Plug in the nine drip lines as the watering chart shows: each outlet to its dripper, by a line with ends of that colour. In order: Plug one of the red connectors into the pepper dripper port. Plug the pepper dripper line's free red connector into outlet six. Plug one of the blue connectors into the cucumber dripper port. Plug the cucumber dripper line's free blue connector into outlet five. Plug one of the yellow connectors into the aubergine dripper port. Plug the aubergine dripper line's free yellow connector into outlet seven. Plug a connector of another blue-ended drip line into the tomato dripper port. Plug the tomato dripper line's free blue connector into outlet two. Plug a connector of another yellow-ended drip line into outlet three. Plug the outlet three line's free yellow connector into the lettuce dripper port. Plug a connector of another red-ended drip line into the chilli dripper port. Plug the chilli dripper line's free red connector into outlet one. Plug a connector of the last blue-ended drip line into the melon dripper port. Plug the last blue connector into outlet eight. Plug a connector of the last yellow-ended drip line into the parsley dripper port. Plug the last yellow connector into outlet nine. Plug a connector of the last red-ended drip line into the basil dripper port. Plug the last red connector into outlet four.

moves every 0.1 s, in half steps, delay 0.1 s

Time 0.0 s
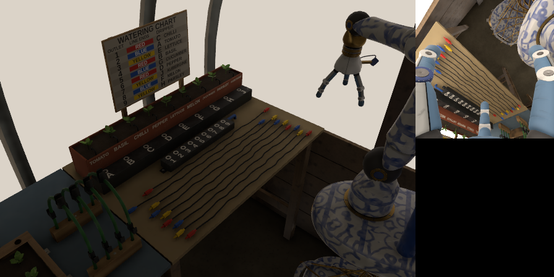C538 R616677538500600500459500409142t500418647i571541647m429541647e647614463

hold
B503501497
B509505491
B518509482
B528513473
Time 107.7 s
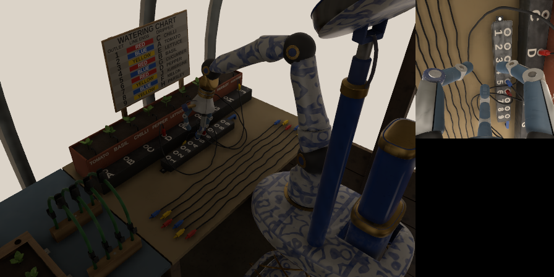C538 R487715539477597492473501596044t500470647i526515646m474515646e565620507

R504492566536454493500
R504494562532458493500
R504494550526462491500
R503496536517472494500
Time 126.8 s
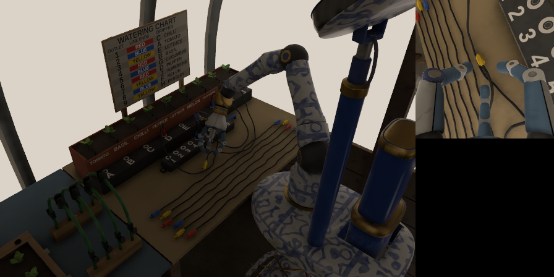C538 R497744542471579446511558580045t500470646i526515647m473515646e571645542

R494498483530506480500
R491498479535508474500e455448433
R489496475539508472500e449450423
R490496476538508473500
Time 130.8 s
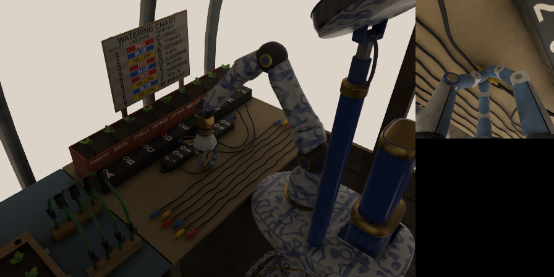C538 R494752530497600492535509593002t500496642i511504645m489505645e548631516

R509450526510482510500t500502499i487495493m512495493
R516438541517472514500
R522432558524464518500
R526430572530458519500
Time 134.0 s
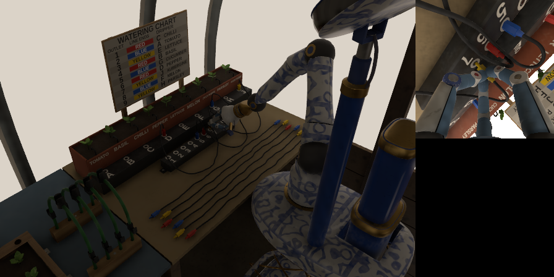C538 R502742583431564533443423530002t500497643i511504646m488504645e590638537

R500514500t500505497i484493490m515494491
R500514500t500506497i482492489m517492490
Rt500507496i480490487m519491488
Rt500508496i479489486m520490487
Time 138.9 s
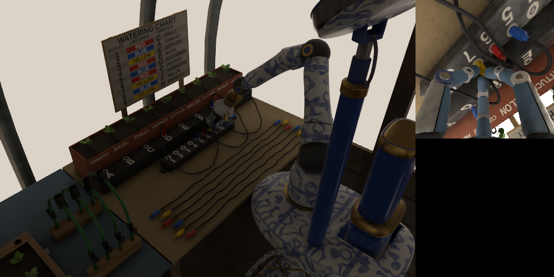C538 R500741584451585521422447533008t500482647i509503643m491501642e587638538

R500496500m505502498
Ri496500499
Rm504501499
hold
hold
R500498500
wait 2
R500500500t500496500i511510503m487511504
R500502500t500490500i518515503m479516504
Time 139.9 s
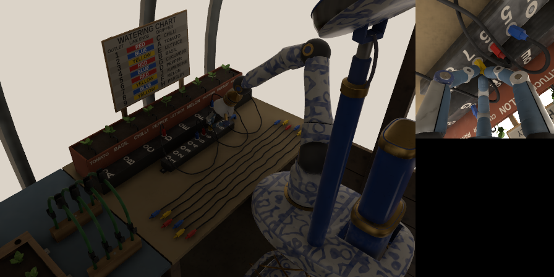C538 R501740584451585521422447533008t500482647i509503644m492502643e587638538

R502504501t500489500i523517503m475519504
R503504499t500492500i520513501m488508501
R510498494i515509500m497501500
R517490491
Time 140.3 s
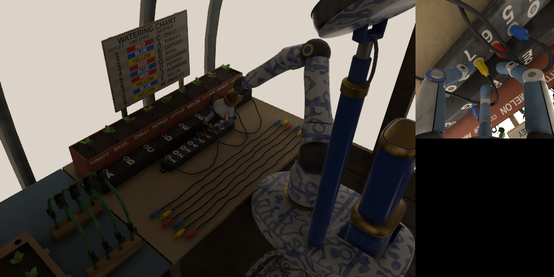C538 R501741584451585521422447533047t500472647i527517646m472518647e587638538

R526480483498504499500i507503500m501498500
R534472473497510498500i503500501m501499500
R532462456490518497500i500498501m501499500
R526454441483528493500i498496501
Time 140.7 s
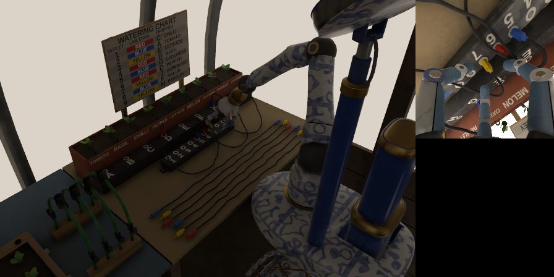C538 R506737581453585522423448537052t500470647i535522646m473516647e590633532

R509452427474542492500i493495500
R494452414467550493500i492495500
R476464408462552494500
R463480408458552497500e467484465
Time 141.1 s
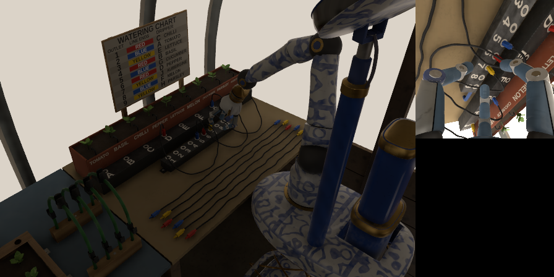C538 R510727565463591519436461566047t500470647i530517647m473515647e586622515

R449498407457550499500e468498491
R442510407456548500500e466506511
R438516407455544502500e466512524
R435518408455540502500i499500500e468518532
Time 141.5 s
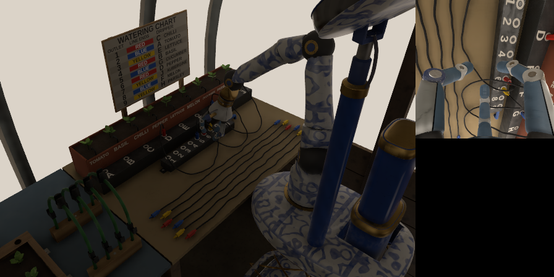C538 R500726544469595502467487594045t500470647i527515647m474515647e578620511

R435520408453536501500
R437520409453534501500
R437520409454534497500
R435520408453534494500
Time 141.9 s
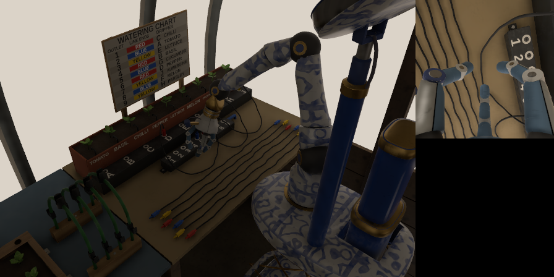C538 R486730523466592480496520598044t500470647i526515647m474515647e571624518

R433520407453534489500
R435520408453536485500
R437522409457538483500e438542525
R439526413461538480500
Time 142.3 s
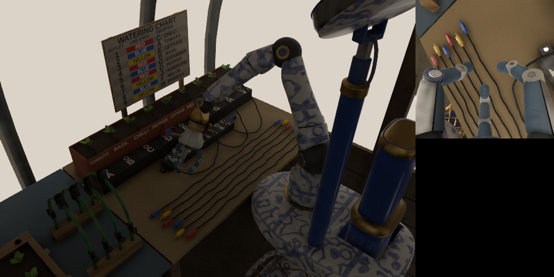C538 R472734502466584458524551582044t500470647i526515647m474515647e558632525

R443532417468536480500
R448538425474532481500
R458540437482526483500
R468538452490520485500
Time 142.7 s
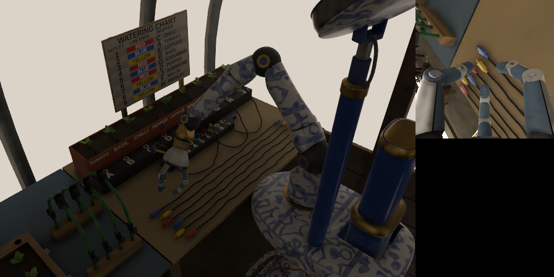C538 R460740483466577447552563558044t500470647i526515647m474515647e543640525

R478528467494514490500
R486518480497508494500
R493508492
hold
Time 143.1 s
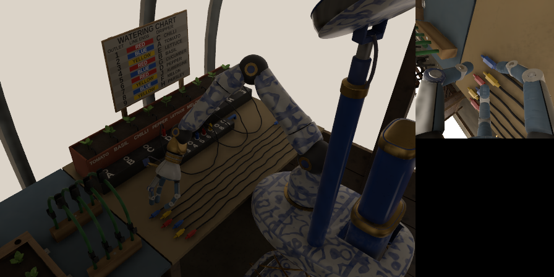C538 R454747475467577446564560548044t500470647i526515647m474515647e534645522

hold
hold
R494508494500498500500t500503500i497498500m503499500
R487516490500496500500t500505500i495497500m504498500
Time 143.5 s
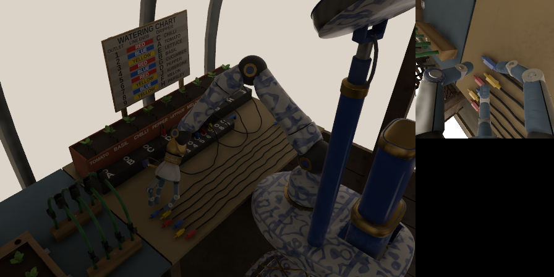C538 R454747475467577446564560547044t500470647i526515647m474515647e534645522

R484524488500494500500t500505500m504498500
R486528488500494500500t500505500i495497500m504497500
R492524493t500505500i495497500m504497500
R498518499t500505500i495497500m504497500
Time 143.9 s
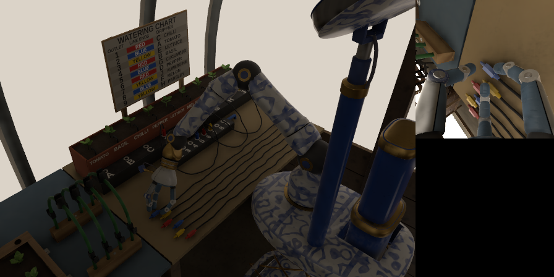C538 R451752472470577444562560550034t500476647i521513647m478513647e529649522

Rt500505500i495497500m504498500
Rt500505500i495499500m504499500
Rt500505500i495499500m504499500
R501502498t500505500i495499500m504499501
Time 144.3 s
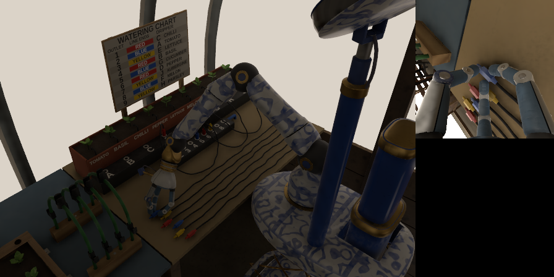C538 R451754472470577444562560550020t500482647i515507646m483508646e528651522

Rt500505500i496498501m504499501
Rt500505500i500501500m500501500
Rt500505500
Rt500505499
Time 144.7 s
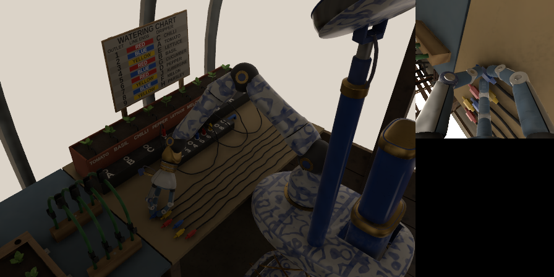C538 R451754472470577444562560550012t500488647i512506647m485507647e528651522

Rt500501499i498500499m502500499
Rt500505497i491496496m509496496
hold
Rm508497497
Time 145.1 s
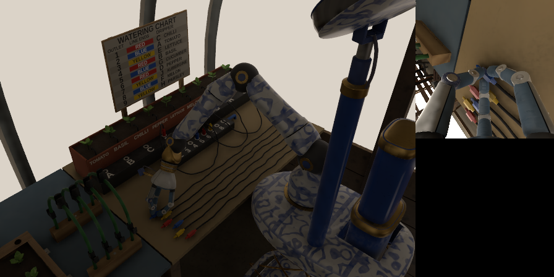C538 R451755472470577444562560550009t500491646i512506646m485507646e528651522

Ri495499498
R500500500
R500492500
R499482502502498501500i494500498
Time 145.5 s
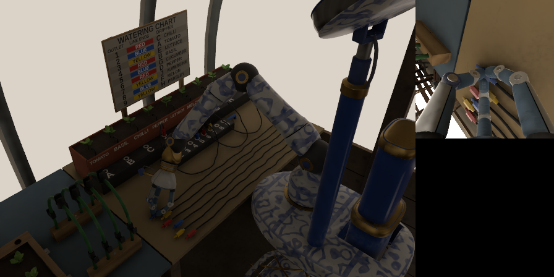C538 R451754472470577444562560550005t500493645i510504645m487506646e528651522

R494468503508494502500t500503499i493498497
R486456508514488503500t500503498i492497496m508497496
R478446515525480509500t500504498i491496495m509497496
R469440522534474513500t500504497i490495494m510496495e505460450
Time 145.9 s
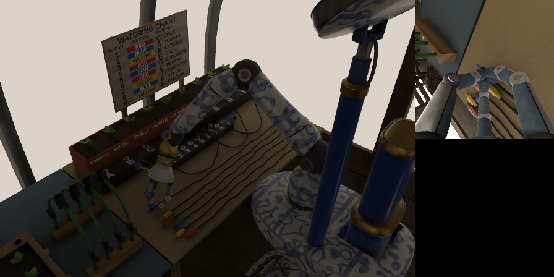C538 R449747474471581449557557559004t500495644i510504646m488505645e529646518

R461438524541468516500t500505498i489495494m511496495
R456440528547464518500t500506497i488494493m512496494
R457440531551464520500i487494492m513495493
R455440530550466521500t500507496i486493491m514494492
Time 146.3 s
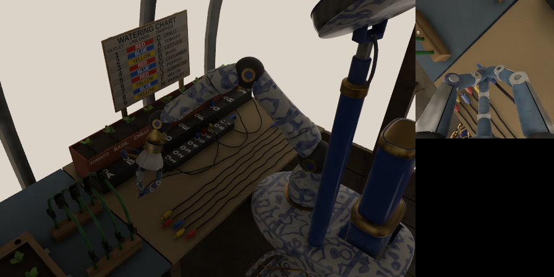C538 R440733480470591470531539586003t500495644i510504646m488505645e530638506

R454444532550468521500i485492491m515494492
R452452532548468520500t500508495i484492490m516493491
R448462535549470519500t500509495i483491489m517493490
R443468539551474515500t500509494i482491488m518493489
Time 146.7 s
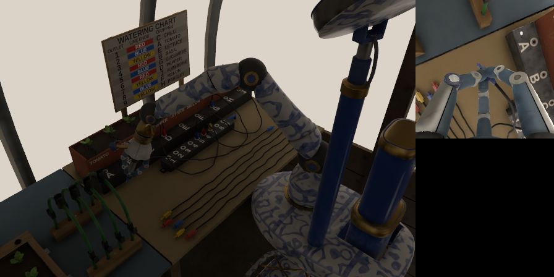C538 R429722488460592495504507600002t500496644i510504646m488504645e530634496

R441474540550474512500t500510494i481490487m519492488
R440480542550474510500t500511493i480490486m520492487
R441488543552476506500
R445496540553476505500
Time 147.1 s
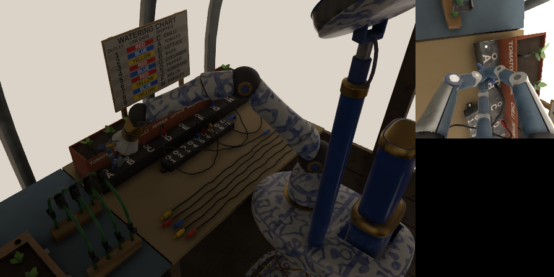C538 R416716498451585520485469594002t500497643i510505646m488504645e525637488

R451514534555476501500
R460534530554476498500
R468552523550476496500e466542462
R476562518547476494500e466544462
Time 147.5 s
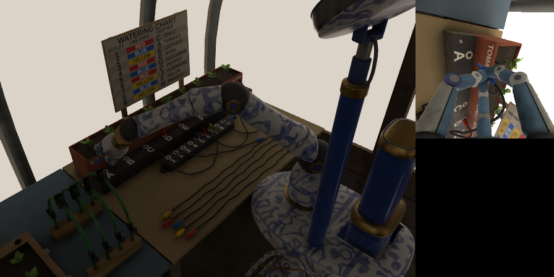C538 R405720506446573542469436570002t500497643i510505646m488504645e517645481

R483560513538482494500e471542465
R489552507526488494500
R494536506516492495500
R497522505509496496500
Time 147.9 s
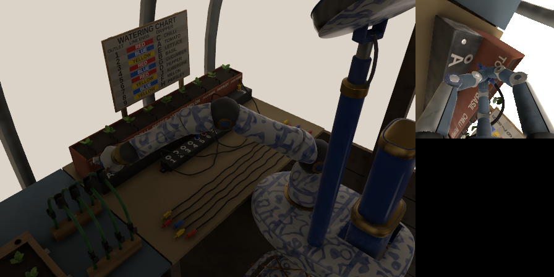C538 R402732509443564552458423548002t500497643i510505646m488504645e510654474

hold
hold
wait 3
R502502501
hold
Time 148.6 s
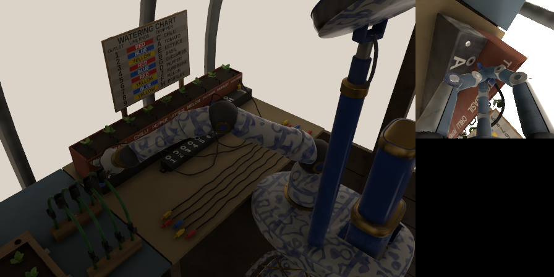C538 R402733510443563553456422545002t500497643i510505646m488504645e509656473

hold
R500500500
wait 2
R500502500500500496500
R501506503502500492500
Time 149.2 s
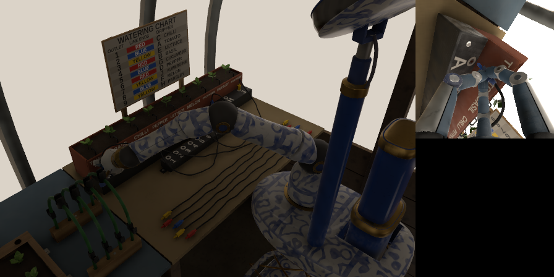C538 R402734510443563553456423545002t500497643i510505646m488504645e509656473

R501508503504500489500
R501510503506500485500
R499512502504500489500
R500514500501500494500
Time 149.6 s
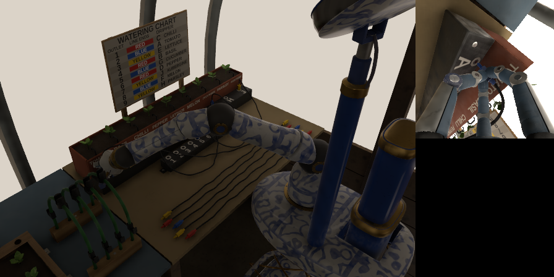C538 R402736510449566555449425543002t500497643i510505646m488504645e507659475

R500512500
R502514501
R500516500
R500514500
